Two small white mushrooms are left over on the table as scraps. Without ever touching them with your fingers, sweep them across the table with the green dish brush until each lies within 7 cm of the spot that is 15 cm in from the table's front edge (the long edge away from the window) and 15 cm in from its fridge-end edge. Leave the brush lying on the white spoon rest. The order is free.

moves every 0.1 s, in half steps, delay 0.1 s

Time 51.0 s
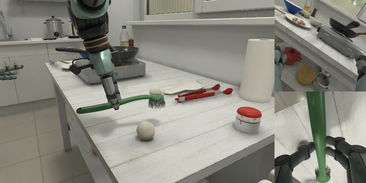C519 R486549378521597510478495597015t500483645i512516646m488516646e496463300 L352553485569507573567456440126t500575645i512426647m488426647e302505377

R516496605500470498500
R513500607500468498500
R513500609500468500500
R515500607500468500500
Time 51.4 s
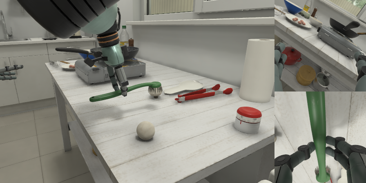C519 R489548400519597514457495590015t500483645i512516646m488516646e483487310 L351553485568507573567456440126t500575645i512426647m488426647e302505377

R515502607500468498500
R516502605500468498500
R516500603502470498500
R515498599502470498500
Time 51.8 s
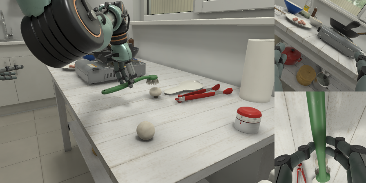C519 R493549423515597517438495579015t500483645i512516646m488516646e473501332 L351553486568507573568456441126t500575645i512426647m488426647e302505377

R514498591502472498500
R510498569500478500500
R507498546500486500500
R502498519
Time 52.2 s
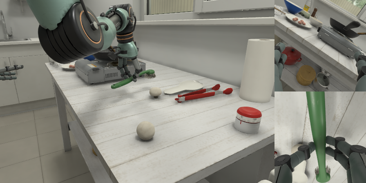C519 R495549440511597520425495567015t500483645i512516646m488516646e469504351 L351553486568507573567456441126t500575645i512426647m488426647e302505377

R501498504502498498500
hold
hold
R501510484500502500500
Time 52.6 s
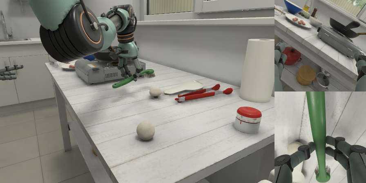C519 R495549442511597521424495565015t500483645i512516646m488516646e469504353 L351553485569507573567456440126t500575645i512426647m488426647e302505377

R504524470500504500500
R504542458500506498500
R505550454
R504552460500504500500
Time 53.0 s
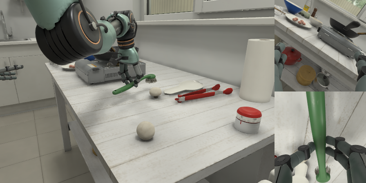C519 R496555436513597520426496567015t500483645i512516646m488516646e469504348 L351553486569507572567456440126t500575645i512426647m488426647e302505377

R504544470
R504526478502504500500
R504510480
R504500480500504500500
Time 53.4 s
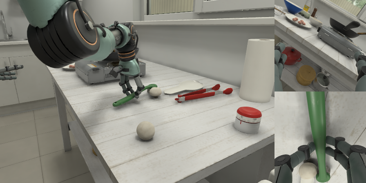C519 R497563430513597520428495569015t500483645i512516646m488516646e469504342 L351553486569507572567456440126t500575645i512426647m488426647e302505377

R504498480500504500500
R504498482500506500500
R503498484
R504498482500504500500
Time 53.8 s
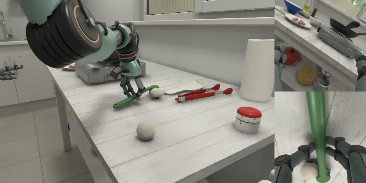C519 R498564427513597520430495571015t500483645i512516646m488516646e471503338 L351553485569507572567456440126t500575645i512426647m488426647e302505377

R504498482500504500500
R502496478500508500500
R502496472500512498500
R501498464500518498500
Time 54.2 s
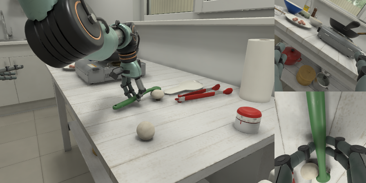C519 R499563423514597519433495574015t500483645i512516646m488516646e472502335 L351553486569507572567456440126t500575645i512426647m488426647e302505377

R500498459500522500500
R500498457500524500500
R501498455500524500500
R499500457500524500500
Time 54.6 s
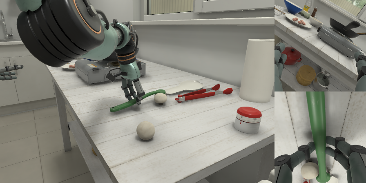C519 R499563415517597516445496584015t500483645i512516646m488516646e474500328 L351553485569507572567456440126t500575645i512426647m488426647e302505377

R497498456500524500500
R494498458500526500500
R492498460500526500500
R490498459500524500500
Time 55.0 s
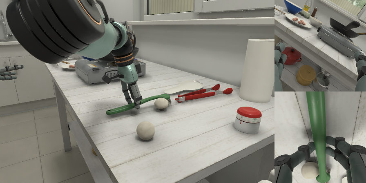C519 R499564406520597513461495592015t500483645i512516646m488516646e475497321 L351553485569507572567456440126t500575645i512426647m488426647e302505377

R488498461500524500500
R488498461500524500500
R486498460500524500500
R482498460500524500500
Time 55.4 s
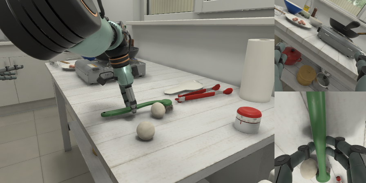C519 R496564398521597510477495597015t500483645i512516646m488516646e475495315 L351553485569507572567456440126t500575645i512426647m488426647e302505377

R479498461500524500500
R478498459500526500500
R478498459500524500500
R476500458500524500500
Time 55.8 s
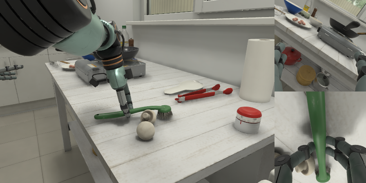C519 R492563390523597506495495600015t500483645i512516646m488516646e473492310 L351553485569507572567456440126t500575645i512426647m488426647e302505377

R475498460500524498500
R478498467500518500500
R485498474500514500500
R493498486
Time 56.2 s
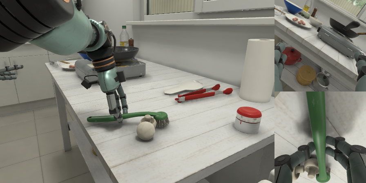C519 R488563383523597503509495600015t500483645i512516646m488516646e470491304 L351553485569507572567456440126t500575645i512426647m488426647e302505377

hold
hold
hold
hold
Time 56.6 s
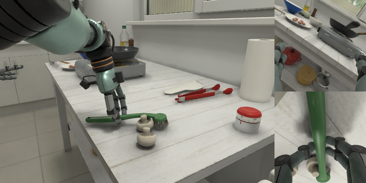C519 R487563382523597502512495599015t500483645i512516646m488516646e470490303 L351553485569507572567456440126t500575645i512426647m488426647e302505377

hold
hold
hold
hold
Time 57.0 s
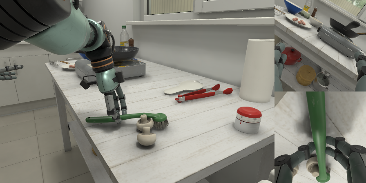C519 R487563382523597502512495599015t500483645i512516646m488516646e470490303 L351553485569507572567456440126t500575645i512426647m488426647e302505377

hold
hold
hold
hold
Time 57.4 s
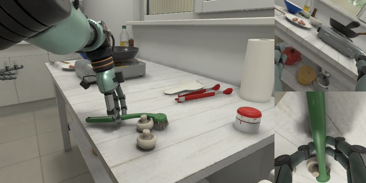C519 R487563382523597502512495599015t500483645i512516646m488516646e470490303 L351553485569507572567456440126t500575645i512426647m488426647e302505377

R508488512
R515472526
R520446533
R522430533
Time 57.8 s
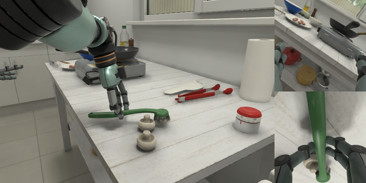C519 R489560385523597502512495599015t500483645i512516646m488516646e472490305 L351553485569507573567456440126t500575645i512426647m488426647e302505377

R535434550
R547454569
R554472578
R552484576
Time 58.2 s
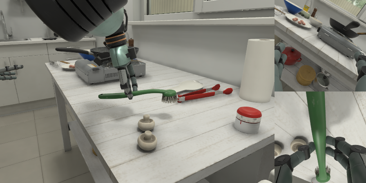C519 R497548397523597502512495599015t500483645i512516646m488516646e484488314 L351553485569507573567456440126t500575645i512426647m488426647e302505377

R538494557
R525496540
R511496516
hold
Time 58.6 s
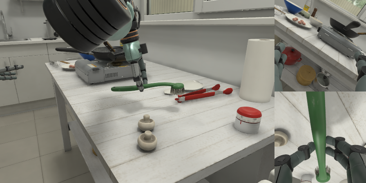C519 R505547408523597502512495599015t500483645i512516646m488516646e484494327 L351553486569507573567456441126t500575645i512426647m488426647e302505377

hold
hold
R513496517500492500500
R529496538500482500500
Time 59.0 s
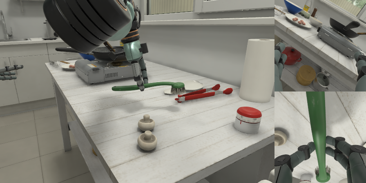C519 R505547408523597502511495599015t500483645i512516646m488516646e484494328 L351553485569507573567456440126t500575645i512426647m488426647e302505377

R549494563500470500500
R561494580500460502500
R571492592500454502500
R574492597500454502500
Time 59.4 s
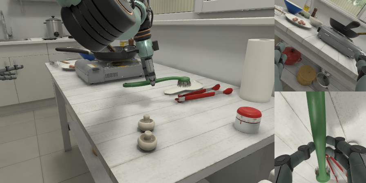C519 R516547422521598507488496599015t500483645i512516646m488516646e486495339 L351553486569507573567456440126t500575645i512426647m488426647e302505377

R574494597502454502500
R573498594502458502500
R570508590502468500500
R559518579500480498500
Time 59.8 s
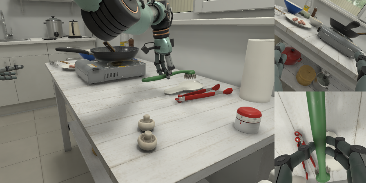C519 R531547442515598512459495591015t500483645i512516646m488516646e488492360 L351553485568507573567456441126t500575645i512426647m488426647e302505377

R541520557500490498500
R527516538
R513508515
hold
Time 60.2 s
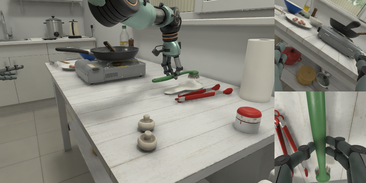C519 R539551454515598513453495588015t500483645i512516646m488516646e488486378 L351553486568507573567456441126t500575645i512426647m488426647e302505377

hold
hold
hold
hold
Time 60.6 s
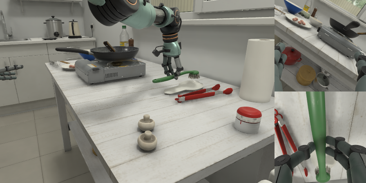C519 R540551454515598513453495588015t500483645i512516646m488516646e487485379 L351553485569507573567456440126t500575645i512426647m488426647e302505377

R498496500
hold
hold
hold
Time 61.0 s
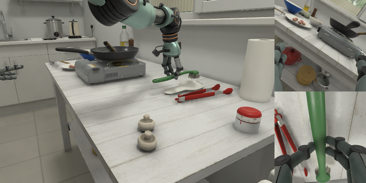C519 R540551454515598513453495588015t500483645i512516646m488516646e487485379 L351553485569507572567456440126t500575645i512426647m488426647e302505377

R496512497502500498500
R495528497503500495500
R495538497503500495500
R496534497503500495500
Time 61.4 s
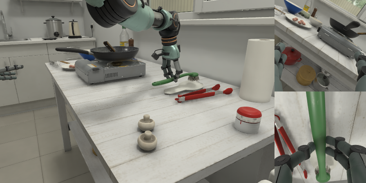C519 R539555454517597514453495588015t500483645i512516646m488516646e486486379 L351553485569507572567456440126t500575645i512426647m488426647e302505377

R498526498503498495500
R496520497
R496514497501500496500
R498510498
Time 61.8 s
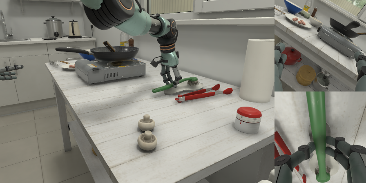C519 R539561454520597516452495588015t500483645i512516646m488516646e485488379 L351553485569507572567456440126t500575645i512426647m488426647e302505377

R498506498
hold
hold
hold
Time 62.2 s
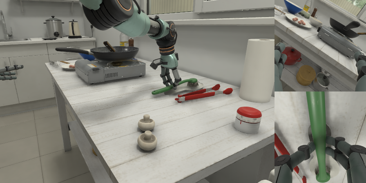C519 R539562454521597516453496588015t500483645i512516646m488516646e484488379 L351553485569507572567456440126t500575645i512426647m488426647e302505377

hold
Rt500515494i500487495m500487495
Rt500505499i500496499m500496499
Rt500499500i500501500m500501500
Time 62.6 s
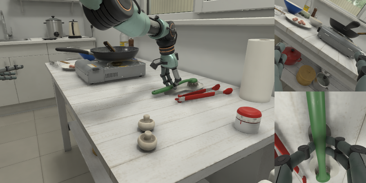C519 R539562454521597516453496588016t500483645i512516646m488516646e484488379 L351553485569507572567456440126t500575645i512426647m488426647e302505377

R498496498t500498500i500502500m500502500
Rt500497499i500503500m500503500
Rt500497500i500504500m500504500
Rt500488500i500512500m500512500
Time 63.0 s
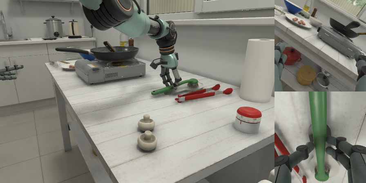C519 R539562454521597516453496588022t500480645i512519647m488518646e484488379 L351553485569507572567456440126t500575645i512426647m488426647e302505377

Rt500481500i500519500m500519500
Rm500517500
hold
Rt500496500
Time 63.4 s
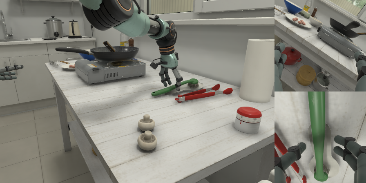C519 R539562453521597516453496588056t500462645i512536647m488536647e484488379 L351553485569507572567456440126t500575645i512426647m488426647e302505377

hold
hold
R498496500m500501500
hold
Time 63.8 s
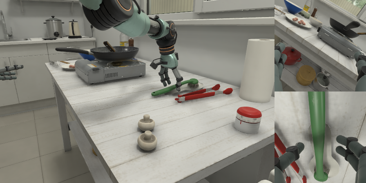C519 R539562453521597516453496588061t500460646i512538647m488538647e484488379 L351553485569507572567456440126t500575645i512426647m488426647e302505377

R500494500
R498492498
R497480495
R495466495
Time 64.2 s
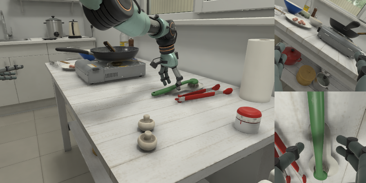C519 R539561454521597516453496588061t500460646i512538647m488539647e484488379 L351553486569507572567456440126t500575645i512426647m488426647e302505377

R495450495
R491442492
R489426492
R488410489
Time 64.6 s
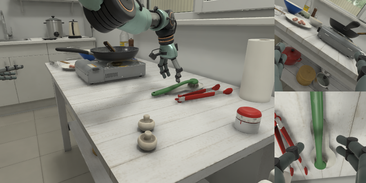C519 R537551453521596516453496588061t500460646i512538647m488539647e485489375 L351553485569507572567456440126t500575645i512426647m488426647e302505377

R486396487
R486392487
R486398487
R488410489
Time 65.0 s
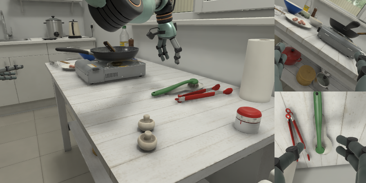C519 R535533451521596516453496588061t500460646i512538647m488539647e490488370 L351553485569507572567456440126t500575645i512426647m488426647e302505377

R489430492
R493452494
R495476495
hold
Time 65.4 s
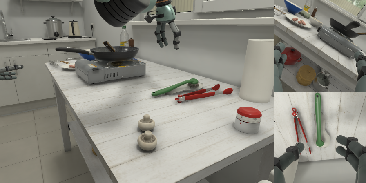C519 R533518449521596516453496588061t500460646i512538647m488539647e493485369 L351553485569507572567456440126t500575645i512426647m488426647e302505377

R498498498
hold
hold
hold
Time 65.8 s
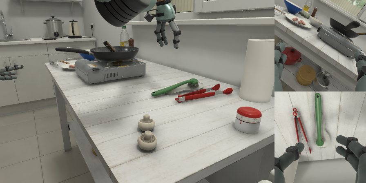C519 R533517449521597516453496588061t500460646i512538647m488539647e493485369 L351553485569507572567456440126t500575645i512426647m488426647e302505377

hold
hold
hold
hold
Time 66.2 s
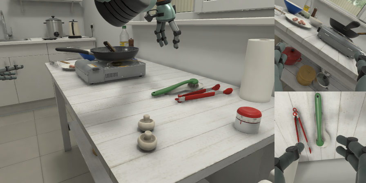C519 R533517449521597516453496588061t500460646i512538647m488539647e493485369 L351553485569507572567456440126t500575645i512426647m488426647e302505377

hold
hold
hold
hold
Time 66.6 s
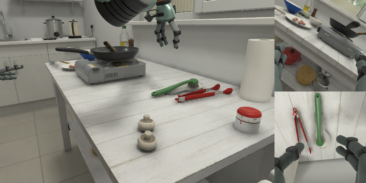C519 R533517449521597516453496588061t500460646i512538647m488539647e493485369 L351553485569507572567456440126t500575645i512426647m488426647e302505377

hold
hold
hold
hold
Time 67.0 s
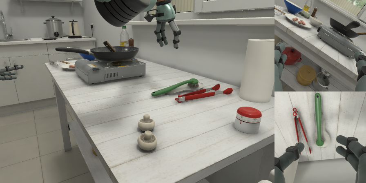C519 R533517449521597516453496588061t500460646i512538647m488539647e493485369 L351553485569507572567456440126t500575645i512426647m488426647e302505377

done
